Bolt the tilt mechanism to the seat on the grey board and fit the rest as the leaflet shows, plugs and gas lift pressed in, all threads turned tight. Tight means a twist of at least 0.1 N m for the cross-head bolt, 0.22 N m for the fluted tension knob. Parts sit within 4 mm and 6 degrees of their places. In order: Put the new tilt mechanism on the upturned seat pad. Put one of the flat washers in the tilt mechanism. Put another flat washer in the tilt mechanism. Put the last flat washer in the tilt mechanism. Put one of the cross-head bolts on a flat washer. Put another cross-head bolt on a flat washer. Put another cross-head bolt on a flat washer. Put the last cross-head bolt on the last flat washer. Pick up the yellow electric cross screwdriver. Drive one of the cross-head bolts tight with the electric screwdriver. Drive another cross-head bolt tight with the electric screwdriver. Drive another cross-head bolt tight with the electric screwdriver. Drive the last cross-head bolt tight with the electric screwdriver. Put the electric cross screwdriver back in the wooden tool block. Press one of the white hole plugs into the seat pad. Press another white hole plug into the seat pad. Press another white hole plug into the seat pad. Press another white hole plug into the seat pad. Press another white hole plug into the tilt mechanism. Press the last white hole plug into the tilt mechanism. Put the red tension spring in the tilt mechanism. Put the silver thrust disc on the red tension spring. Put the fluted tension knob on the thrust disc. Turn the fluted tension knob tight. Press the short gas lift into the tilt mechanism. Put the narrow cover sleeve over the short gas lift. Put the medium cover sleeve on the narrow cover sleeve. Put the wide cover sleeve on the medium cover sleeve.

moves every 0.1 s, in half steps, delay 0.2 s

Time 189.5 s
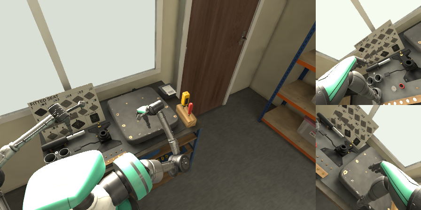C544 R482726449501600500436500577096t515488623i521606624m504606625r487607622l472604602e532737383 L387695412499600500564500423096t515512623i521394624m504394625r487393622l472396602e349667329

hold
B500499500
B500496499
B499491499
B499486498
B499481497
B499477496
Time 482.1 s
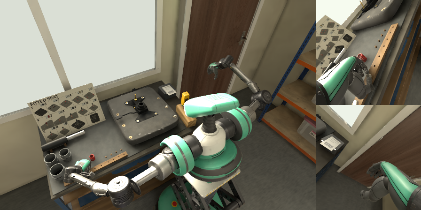C544 R607712550511599510461495592055t515512625i521582626m504582626r487583622l472585609e671709484 L399781393500600504491504400004t518467606i518441608m507456571r490460563l479460557e464705334

L500482500m500500497r500500497l500500498
L502462501t500494497m500500497r500500497l500500498
L509436509
L517418523m500500497r500499497l500499498
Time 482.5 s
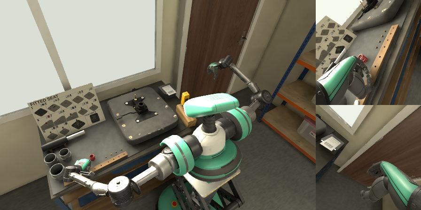C544 R606712550511599510461495592055t515512625i521582626m504582626r487583622l472585609e671709484 L399777394500600504491504400004t518467606i518441608m507456567r490460560l479460554e465704333

L530416541
L542424557
L551434569m500499498r500499499l500499499
L553444577
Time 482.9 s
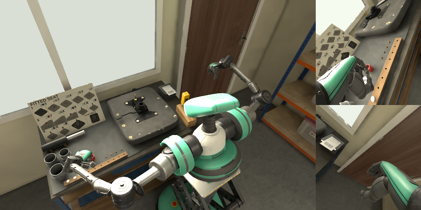C544 R607712550511599510461495592055t515512625i521582626m504582626r487583622l472585609e671709484 L405760402499600504491504400004t518467606i518441608m507456564r490459557l478459552e468699330

L556452581
L559460583r499499499
L561466584
L562470587
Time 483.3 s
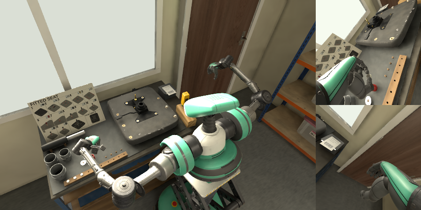C544 R607712550511599510461495592055t515512625i521582626m504582626r487583622l472585609e671709484 L417749419499600503491503400004t518467606i518441608m507455563r490458556l478458551e468697331

L562474587
L562478587502500501500
L562480587
L562482587
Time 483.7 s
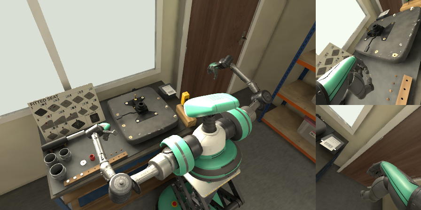C544 R607712550511599510461495592055t515512625i521582626m504582626r487583622l472585609e671709484 L432743440499600504491504400004t518467606i518441608m507455563r490458556l478458551e462701337

L564486587
L564490587
L563490589
L563492589e474558597
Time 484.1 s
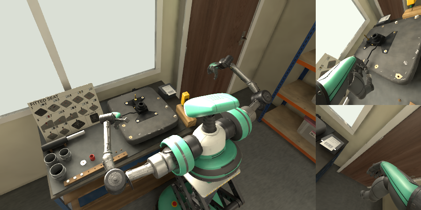C544 R607712550511599510461495592055t515512625i521582626m504582626r487583622l472585609e671709484 L444740456499600504491504400004t518467606i518441608m507455563r490458556l478458551e454713350

L563494589e482544600
L564496587
L566500588
L564500587
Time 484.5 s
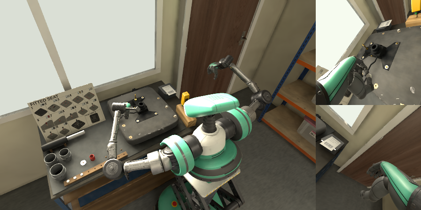C544 R607712550511599510461495592055t515512625i521582626m504582626r487583622l472585609e671710484 L458739476499600504491504400004t518467606i518441608m507455563r490458556l478458551e450724373

L564502587
L564504587503500499500
L564506587
L564510587e529500589
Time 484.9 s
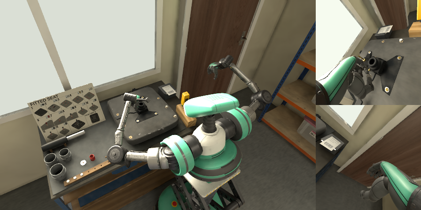C544 R607712550511599510461495592055t515512625i521582626m504582626r487583622l472585609e671710484 L472739495499600504491504400004t518467606i518441608m507455563r490458556l478458551e452728395

L564514587e533496585
L561516588
L562518587
L560522586
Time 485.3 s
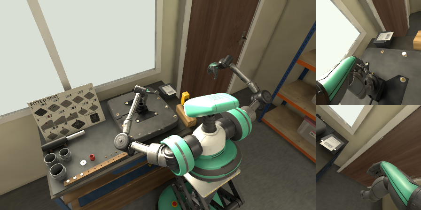C544 R607712550511599510461495592055t515512625i521582626m504582626r487583622l472585609e671710484 L486742514499600504491504400004t518467606i518441608m507455563r490458556l478458551e460728414

L560530586
L558538582
L553548577
L547558569
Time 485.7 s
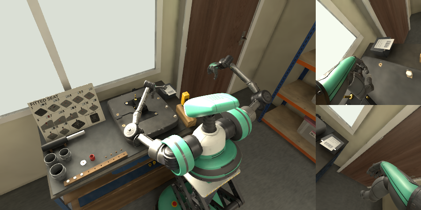C544 R607712550511599510461495592055t515512625i521582626m504582626r487583622l472585609e671710484 L499748533499600504491504400004t518467606i518441608m507455563r490458556l478458551e472728430

L533560548
L516554525
L502534508
hold
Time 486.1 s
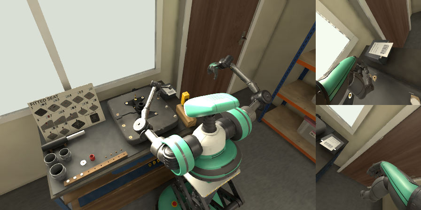C544 R607712550511599510461495592055t515512625i521582626m504582626r487583622l472585609e671710484 L507760544499600504491504400004t518467606i518441608m507455563r490458556l478458551e482730438

L498500499500500500500
hold
hold
Lt499493496r500499500
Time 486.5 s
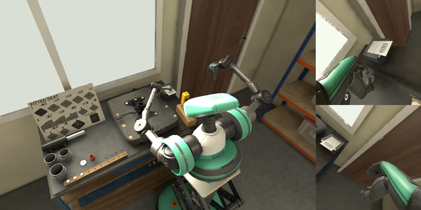C544 R607712550511599510461495592055t515512625i521582626m504582626r487583622l472585609e671710484 L507761544498600504491504401004t518467606i518441608m507455563r490458556l478458551e482731438

L499504497i501508497
L501506498
L501508498
L501508498e496498498
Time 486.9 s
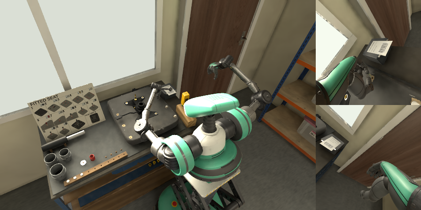C544 R607712550511599510461495592055t515512625i521582626m504582626r487583622l472585609e671710484 L507762544499600504491504401004t517467606i518441609m507455563r490457556l478458551e482731437

L498510499
L500508500
L500510500
L498512499
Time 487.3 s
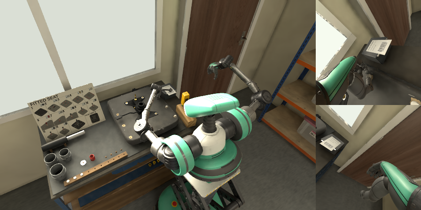C544 R607712550511599510461495592055t515512625i521582626m504582626r487583622l472585609e672709484 L507764544499600505491505401004t516467606i518441609m507455563r490457556l478458551e482731437

L498510499
L499508497i502509495
hold
L500500500
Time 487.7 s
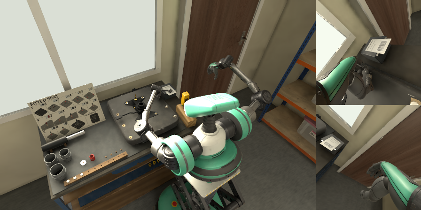C544 R607712550511599510461495592055t515512625i521582626m504582626r487583622l472585609e672709484 L507765544499600505491505401004t516467606i518441609m507455563r490457556l478458551e482732437

hold
hold
hold
hold
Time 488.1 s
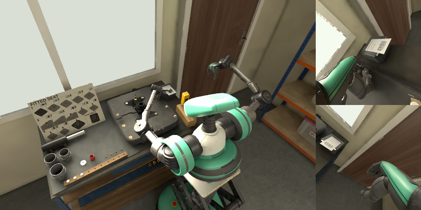C544 R607712550511599510461495592055t515512625i521582626m504582626r487583622l472585609e671709484 L507765544499600504491504401004t516467606i519441608m507455563r490457556l478458551e482732437

hold
Lt502491495i502510494
L500504500t503486492i503515491m500500501
L501510498t503484491i503516490
L501514498t502483491i503517490
L499518497m500500499
L498524499
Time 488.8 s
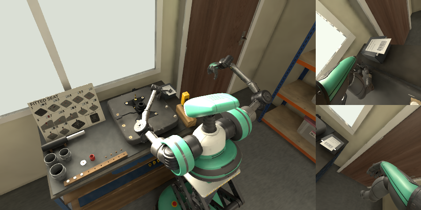C544 R607712550511599510461495592055t515512625i521582626m504582626r487583622l472585609e672709484 L507765544499600505491505401004t517467606i518441608m507455563r490457556l478458551e482732437

L500528500
L500532500
L500538500
L498542499
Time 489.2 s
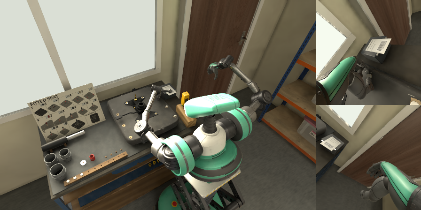C544 R607711549511599510461495592055t515512625i521582626m504582626r487583622l472585609e672709484 L507766544499600506491506401004t517467606i519440608m507455562r490457556l478458551e482732437

L500502504498500499500
L499502502497500501500
hold
R500498500
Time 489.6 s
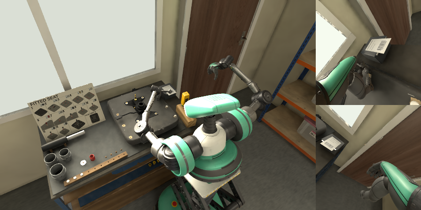C544 R607712549511599510461495592055t515512625i521582626m504582626r487583622l472585609e671710484 L507766544499600505491505401004t517467606i519441609m507455562r490457556l478458551e482733437

hold
hold
L501500498498500499500
L501496498
L501494498
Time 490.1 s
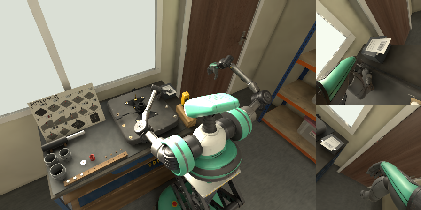C544 R607712550511599510461495592055t515512625i521582626m504582626r487583622l472585609e672709484 L507766544498600505491505401004t517467606i519441609m507455562r490457556l478458551e482732437

hold
Lt503483489i503518488
hold
Lt502487492i502514491
Lt501495498i501505498
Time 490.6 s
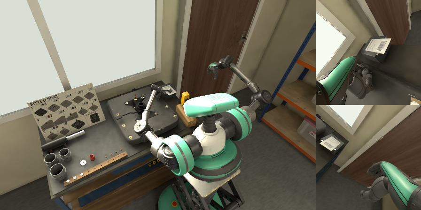C544 R607712550511599510461495592055t515512625i521582626m504582626r487583622l472585609e671709484 L507765544499600504491504401003t517466607i519441609m507455562r490457556l478458551e482732437

L503494499t499501500i499499500
Lt499502500i497498500
L501490498t500503500i499497500
L495472493t500505500i499494499m500501502r500501502l500501501
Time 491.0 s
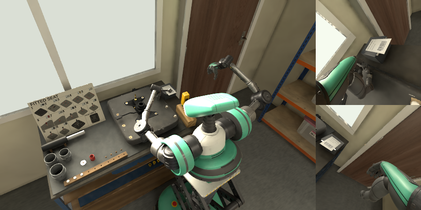C544 R607712550511599510461495592055t515512625i521582626m504582626r487583622l472585609e671709484 L507765544499600505491505401004t517467607i519441609m507455562r490457556l478458551e482732437

L488448484t501503500i499495499m500501506r500502503l501502503
L471434461m500500507r501503505l501502506
L454436438i499499499m500500506r500501506l500500504
L443446425m500500506r500500504l500500503
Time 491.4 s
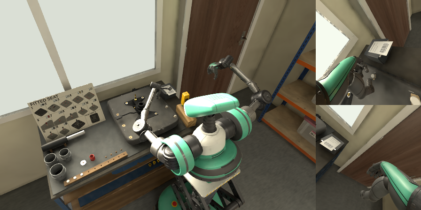C544 R607712550511599510461495592055t515512625i521582626m504582626r487583622l472585609e672709484 L504755540499600505491505401010t517471607i518435608m507456567r490459559l478460554e478730434

L438460418r500500504l500500502e437494436
L435470414m500500503r500500502
L436474413498498499500i500501500r500500502
L434480412l501500501
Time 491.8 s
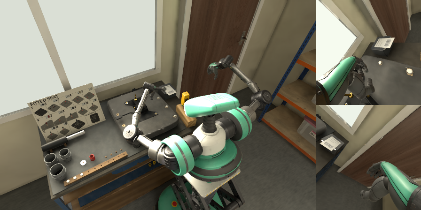C544 R607712550511599510461495592055t515512625i521582626m504582626r487583622l472585609e672709483 L491745523498600505491505401011t518471607i518435608m507456573r490460565l478460558e464729421

L433482411r500500501
L433486411
L434490412l500501501
L433492411e471488407
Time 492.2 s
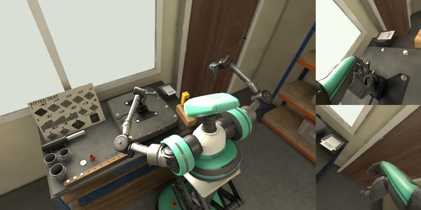C544 R607712550511599510461495592055t515512625i521582626m504582626r487583622l472585609e672709483 L477742504499600505492505400010t518471607i518436608m507456574r490459566l479460559e455730403

L433494411497498501500
L433494411
L433498411
L433500411
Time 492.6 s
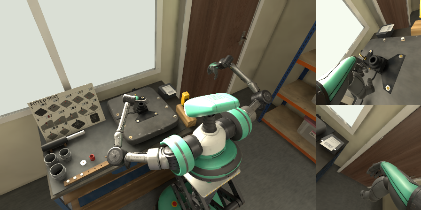C544 R607712550511599510461495592055t515512625i521582626m504582626r487583622l472585609e672709483 L463740485498600505493505400010t518471607i518436608m507456574r490460566l479461560e450727382

L433500411
L434502412
L434504412500498500500
L434504412
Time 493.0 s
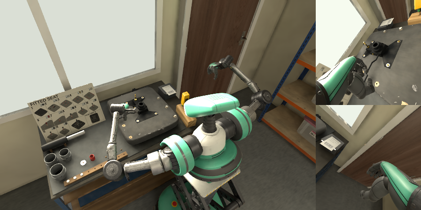C544 R607712550511599510461495592055t515512625i521582626m504582626r487583622l472585609e672709483 L448740466498600504493504400010t518471607i518436608m507456574r490460566l479461560e451720360

L434506412
L434510412e538434432
L434512412e536448447
L434512413e535456457
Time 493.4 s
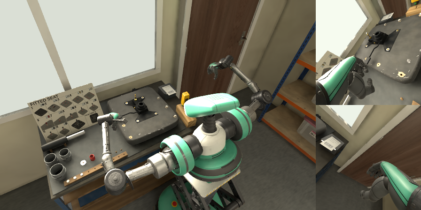C544 R607712550511599510461495592055t515512625i521582626m504582626r487583622l472585609e672709483 L434742447498600505494505400010t518471607i518436608m507456574r490460566l479461560e458705342

L434518412498498499500e528468470
L435520414e526478473
L435520414e518488480
L438526413
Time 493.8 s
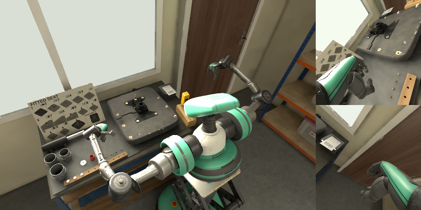C544 R607712550511599510461495592055t515512625i521582626m504582626r487583622l472585609e672709484 L420746428499600505495505400010t518471607i518436608m507456574r490460566l479461560e465697334

L437530415
L437536415
L440540419
L442548423498498499500
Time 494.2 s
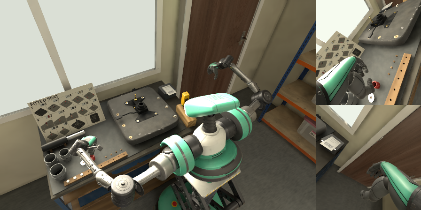C544 R607712550511599510461495592055t515512625i521582626m504582626r487583622l472585609e672709483 L406752409499600505495505400010t518471607i518436608m507456574r490460566l479461560e467697331

L445556426
L450568434
L460576444
L474572465
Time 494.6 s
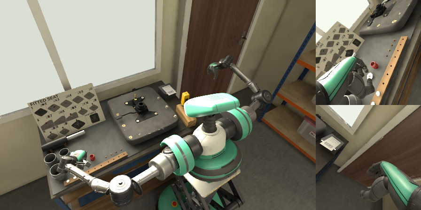C544 R607712550511599510461495592055t515512625i521582626m504582626r487583622l472585609e672709483 L394764393500600505496505400010t518471607i518436608m507456574r490460566l479461560e464702334

L486556483
L497532494
hold
hold
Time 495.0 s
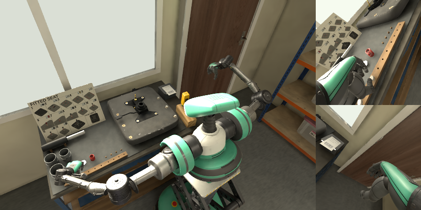C544 R607712550511599510461495592055t515512625i521582626m504582626r487583622l472585609e672709483 L390777388500600504496504400010t518471607i518436608m507456574r490460566l479461560e461706337

hold
L501510503
L501518503499498502500
L500520500
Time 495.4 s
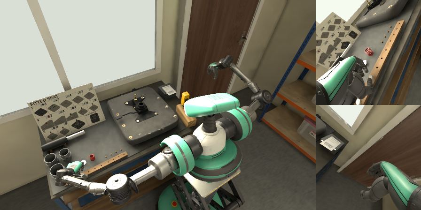C544 R607712550511599510461495592055t515512625i521582626m504582626r487583622l472585609e672709483 L390778388500600504496504400010t518471607i518436608m507456574r490460566l479461560e461706337

L498514499
hold
Lt500497499i500503500
Lt500495499i501505500
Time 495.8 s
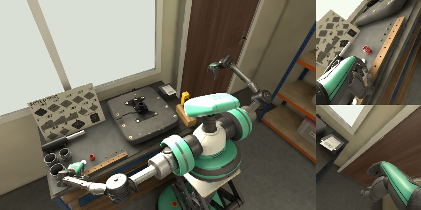C544 R607712550511599510461495592055t515512625i521582626m504582626r487583622l472585609e672709483 L390781389499600504497504400010t518471607i518436608m507456574r490460566l479461560e461707338

L503500499t500495500
Lt500497500i501505500
Lt500503500i500505500
Lt500501499i500502499
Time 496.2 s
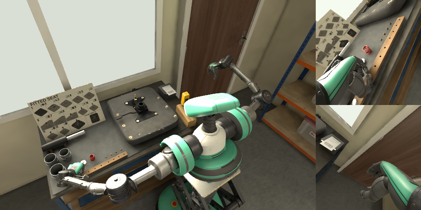C544 R607712550511599510461495592055t515512625i521582626m504582626r487583622l472585609e672709483 L390781388499600504497504400004t518467607i519440608m507456574r490460566l479461560e461706337

Lt500497498i500503498m500500498r500500498l500499498
Lt501494497i501504496m500500497r500500497l501500497
Li501505497m500500497l501499497
Lt500494498i501508497m500500497r500500497l501499497
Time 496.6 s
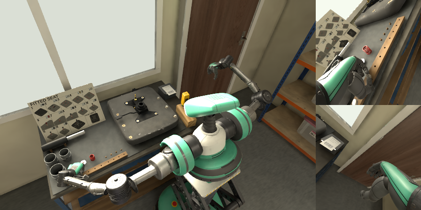C544 R607712550511599510461495592055t515512625i521582626m504582626r487583622l472585609e672709483 L390781388499600504497504400004t518468606i518441608m507456572r490459564l479461558e461706337

Lm500500497r500500497
L500496500t500494497m500500497l500500498
L500484500m500500497r500500497l500500498
L504468505
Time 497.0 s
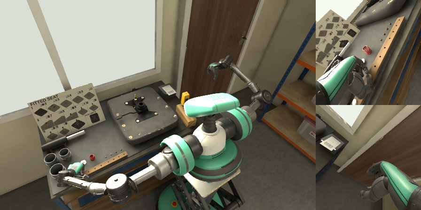C544 R607712550511599510461495592055t515512625i521582626m504582626r487583622l472585609e672709483 L391781388499600504497504400004t518468607i518441609m507456568r490460561l479460555e461706337

L523456520m500500497r500499497l500499498
L545448538
L561450552501498498500m500500497l500499498
L570458559m500499498r499499498
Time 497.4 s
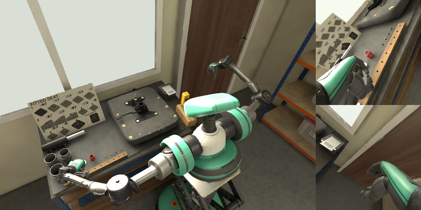C544 R606712550511599510461495592055t515512625i521582626m504582626r487583622l472585609e672709483 L395772393499600504497504400004t518468607i518441609m507456565r490459558l479459553e464702333

L575466564
L576472565500498500500
L576476565
L576480565
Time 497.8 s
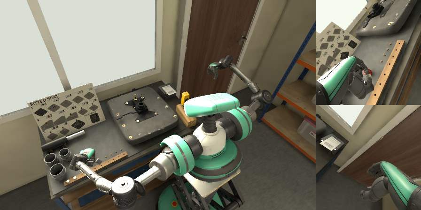C544 R607712550511599510461495592055t515512625i521582626m504582626r487583622l472585609e672709483 L411764406499600504498504400004t518468607i518441609m507455563r490458556l478459551e470695329

L577482567503498499500
L577486567
L577490567e499476513
L579492568501498498500e494476519
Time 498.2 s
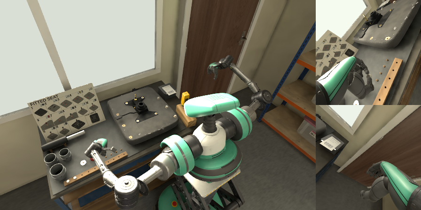C544 R607712550511599510461495592055t515512625i521582626m504582626r487583622l472585609e672709483 L428761420499600504500504400004t518468607i518441609m507455563r490458556l478459551e472691328

L579496568
L577498567
L578504566500498500500
L575508564
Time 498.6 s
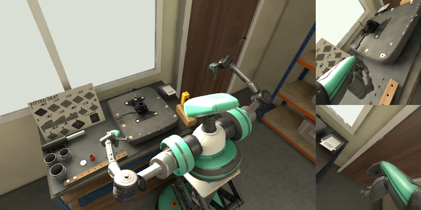C544 R607712550511599510461495592055t515512625i521582626m504582626r487583622l472585609e671709484 L445760435499600504501504400004t518468607i518441609m507455563r490458556l478459551e469687334

L562510553
L543510537
L523504520503498499500
hold
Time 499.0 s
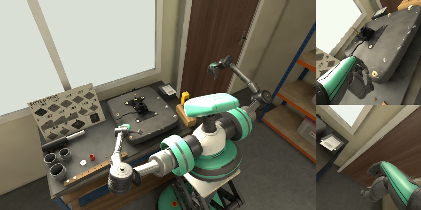C544 R607712550511599510461495592055t515512625i521582626m504582626r487583622l472585609e671710484 L458762446499600503501503400004t518468607i518441609m507455563r490458556l478459551e464687341

hold
hold
L500502500t500493496i502508495r500499500
L500504500
L501506498
